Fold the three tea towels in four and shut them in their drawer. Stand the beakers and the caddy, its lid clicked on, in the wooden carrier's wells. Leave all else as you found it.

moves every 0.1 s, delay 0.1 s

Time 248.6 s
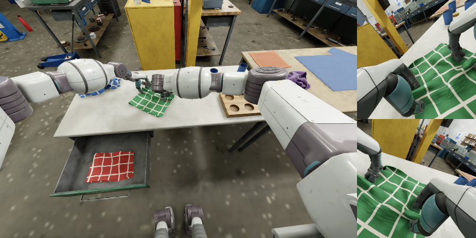C556 R476657402492600504540499592036t521526653i529579655m506587654e576575337 L436656422508600497451501413037t522472653i530418654m506411654e372562307

Rt500506500i500493500m500496501 Lt500495500i500505500m499504500
Rt500506500i500493500m500496501 Lt500495500i500505500m500504500
Rt500506499i500492499m500496500 Lt500495500i500505500m500504500
Rt500506499i500492499m500496500 Lt500495500i500505500m500504501
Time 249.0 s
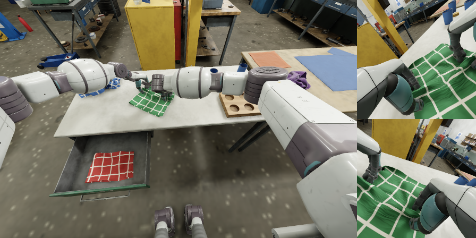C556 R476657402492600504540500592025t522531654i529571656m506582654e576575337 L436656422507600496451500413028t522468654i530424655m506416654e372562307

Rt500506499i500492499m500496500 Lt500494500i500505500m500504501
Rt499505500i500494499m500497501 Lt500494500i500505500m500504501
Ri500495499m500497501 Lt499494500i500505500m500505500
Rt499505500m500497501 Lt499494500i500505500m500505500
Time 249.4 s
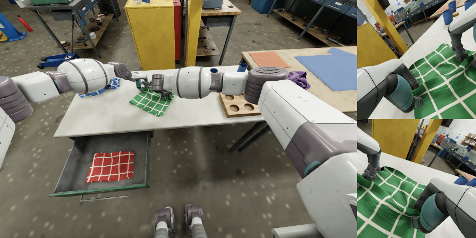C556 R476657402492600504540500592015t522535653i529564655m506577654e576575337 L436656422508600497451501413016t522462654i530430655m506422654e372561307

Rt499506500m500496501 Lt499494500i500506500m500505500
Rt500507500m500496501 Lt500494499i500506499m500505500
Rt500508500m500496501 Lt500494499i500506499m500505500
Rt500503499m500496500 Lt500493499m500505500
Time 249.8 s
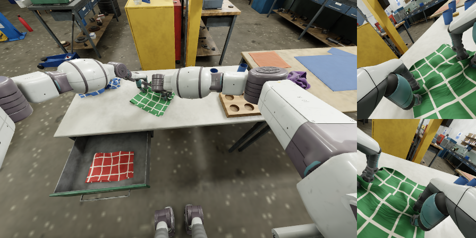C556 R476657402492600504540500592009t522538654i529562655m506573654e576575337 L436656422508600496451500413005t522457654i530435655m506428654e372561307

Rm500495500 Lt500498499m500505500
Rm500495500 Lt500498499i500501499m500505500
Lm500505500
Ri501500500m500496500 Lm500505500
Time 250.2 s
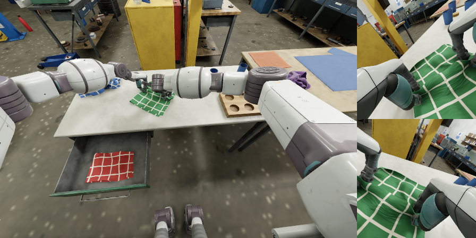C556 R476657402492600503540500592006t522538654i529562654m506567654e576575337 L436656422508600496451501413003t522458654i530436655m506433654e372561307

Rm500496500 Lt500496499m500499500
Rm500496501 Lt501484496i499509497m500502498
Rm500497501 Lt502474491i499516494m501506497
Rt500505499i499499499m500501500 Lt503468487i498520491m501509495
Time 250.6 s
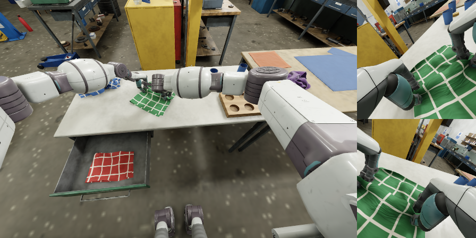C556 R476657402492600503540500592004t522539654i530562655m506563654e576575337 L436656422507600496451500413002t522457654i530436655m506434654e372561307

Rt501517496i499491497m500498499 Li498520491m501509496
Rt502528491i499484493m501495496
R501502500t503532488i499481491m501492496 L500501500t502471488i493517492
R501498500t503531488i497482491 L500497501i495519491
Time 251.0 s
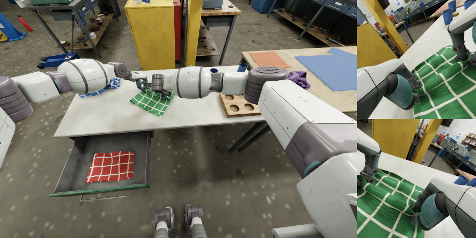C556 R476657402492600503540500592000t522541653i532559654m506563654e576575337 L436657422508600496451500413000t522454653i533437655m506436653e372562307

R500491500i496483492m500491496 L499490501
R500483500 L499482501
R501477500e504486504 L500476500m500507497
R501474500t504530489i499480491m501492496e504485504 L500475499
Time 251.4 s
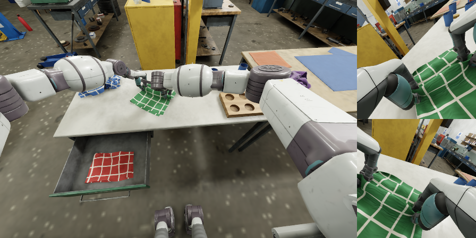C557 R477652401492600503540500592000t521543653i530561654m506561653e578573337 L436651421508600496451500413000t519454653i527435655m506436653e371559306

R500475499i499480491e504486503 L499476499
R499478500m501492496e503489502 L500478500t505471489i502521491
R500482500t504531488m501491496e502491502 L500482500
R500487500e502493502 L500487501
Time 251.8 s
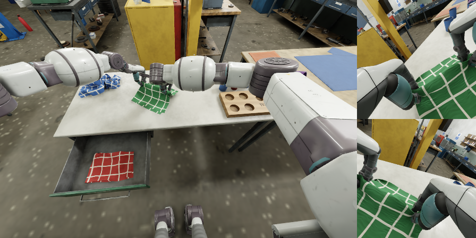C556 R477642401492600504540500592000t521543653i530561654m506561654e579568339 L436642421508600496451501413000t519454653i527435655m505437653e369554305

R500490500 L500490500i502522491m501507497
Lt506470488
hold
Li498522490m501507496
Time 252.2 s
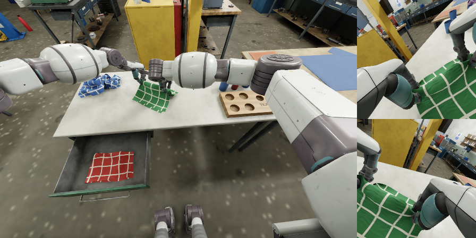C556 R477638401492600503540500592000t521543653i530561654m507561654e579565339 L436638421508600496451500413000t521454653i531436655m505438653e368552305

hold
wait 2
R500494500 L500494500
R500486500 L500486501e499490500
R500475500 L500475501e498485500
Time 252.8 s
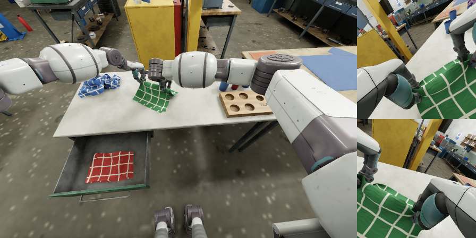C556 R477637401492600503540500592000t521543653i530561654m507561654e580565339 L436637421508600496451500413000t522454653i532436655m505438653e368552304

R500469499 L500470500e497484499
R501466499 L499468499e496485499
R501467499 L500467499e496484499
R502468499500497500500 L501468497499497500500
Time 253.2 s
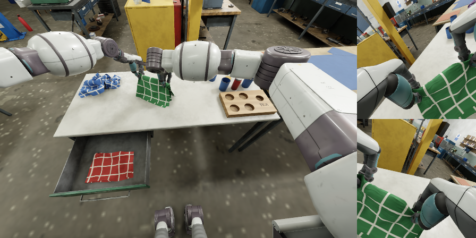C556 R477625401492600504540500592000t521543653i530561654m507561654e581559340 L435624422508600496451500413000t522454653i532436655m505438653e366546304

R504469497500494500500 L503470494499494500500
R509473494499492500500 L505474486500492500500
R513478491499491500500e524485495 L508478478500491500500
R516483489500490500500e527487493 L510481473500491500500
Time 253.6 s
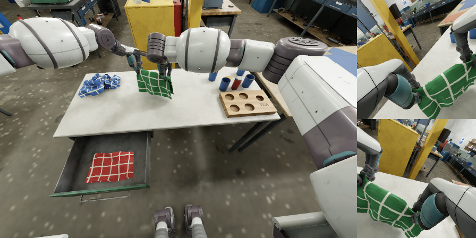C556 R479613399492600503532500595000t521543653i530561654m507561654e586554339 L437613417508600497459500409000t522454653i532436655m505438653e363538301

R517485489500491500500e529489491 L511485471500491500500
R518490488499491500500e528494490 L512490469500491500500
R517493487499491500500e527495490 L512493469499490500500
R517496486500490500500e528497489 L513496469499491500500
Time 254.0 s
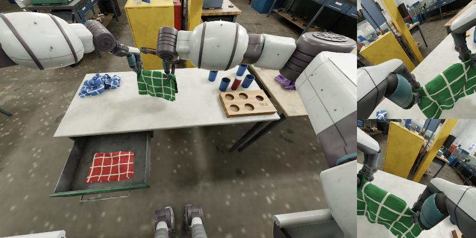C556 R486608395492600502519500598000t521543653i530561654m507561654e596549336 L441608406508600498471501404000t522454653i532436655m505438653e357532296

R516497485500491500500e528497488 L513497470499491500500
R517498484499491500500e527498487 L513498469500491500500
R516498484499491500500e525497487 L514497469500491500500
R516499483499492500500e525499486 L514499468499492500500
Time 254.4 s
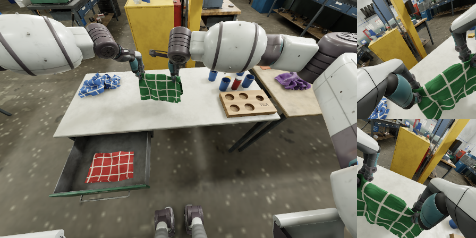C556 R493606388492600500506500600000t521543653i530561654m507561654e607548332 L447606393509600499484501401000t521454653i532436655m505438653e354530291

R515499483500492500500e524498486 L514499469499492500500
R515499482500492500500e523498486 L514499470500492500500
R514501482499492500500e523499486 L515500470500492500500
R512499484499492501500e521499486 L514499473499493500500
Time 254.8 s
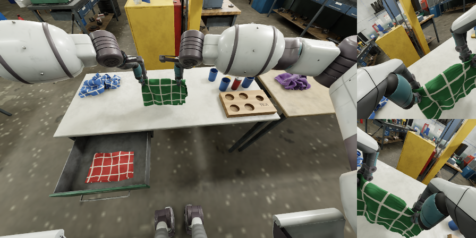C556 R499606381492600500494500600000t521543653i530561654m507561654e617547326 L453606380509600500496501400000t521454653i532436655m505438653e352530289

R511499486500493500500e518498488 L512500476499494500500
R509500488500495500500 L509501482499496500500
R506501492499497500500 L506501487499497500500
R502500496 L502499494
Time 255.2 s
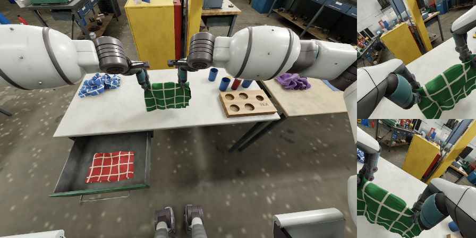C556 R503606375491600499486500599000t521543653i530561654m507561654e624547321 L457606371509600501504500400000t521454653i532436655m505438653e352530289

hold
hold
hold
hold
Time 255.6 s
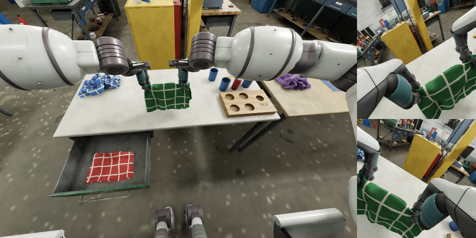C556 R503606374491600498485501599000t521543653i530561654m507561654e625547320 L457605370509600500504500400000t521454653i532436655m505438653e353531289

hold
R501499500
hold
hold
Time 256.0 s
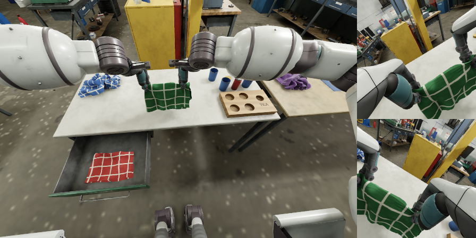C556 R503606375491600498485501599000t521543653i530561654m507561654e625547320 L457605370509600500504500400000t521454653i532436655m505438653e352530289

hold
hold
hold
hold
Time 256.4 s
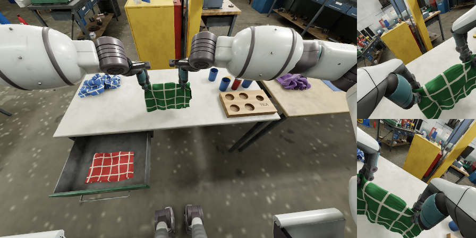C556 R503606375491600498485501599000t521543653i530561654m507561654e625547320 L457605370509600500504500400000t521454653i532436655m505438653e352530289

hold
hold
hold
hold
hold
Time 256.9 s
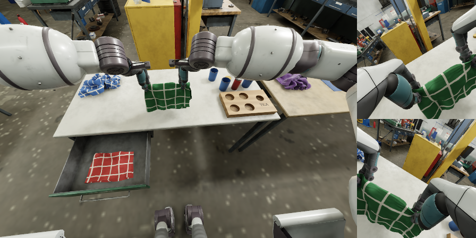C556 R503606375491600498485501599000t521543653i530561654m507561654e625547320 L457605370509600500504500400000t521454653i532436655m505438653e352530289

hold
hold
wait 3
B499501500
B498504500
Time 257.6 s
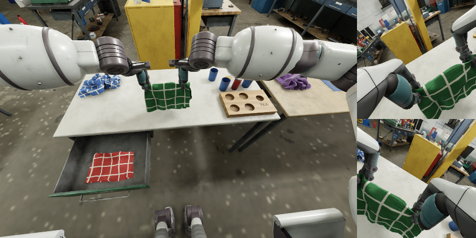C556 R503606375491600498485501599000t521543653i530561654m507561654e625547320 L457605370509600500504500400000t521454653i532436655m505438653e352530289

B497508500
L499499499 B495512500
B493515500
B491518501
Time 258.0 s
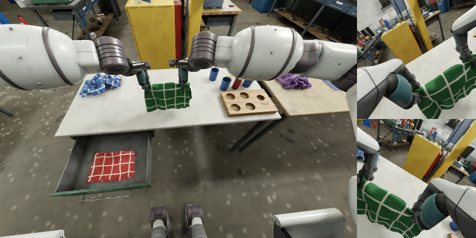C556 R503606374491600498485501599000t521543653i530561654m507561654e625547320 L457605370509600500504500400000t521454653i532436655m505438653e352530289

B490522501
B489525501
B488528500
B486530500
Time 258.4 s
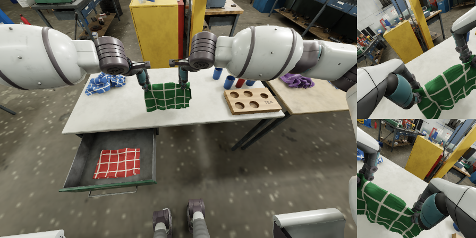C556 R503606375491600498485501599000t521543653i530561654m507561654e625547320 L457605370509600500504500400000t521454653i532436655m505438653e352530289

B485533500
B484535501
B483537501
B482539501
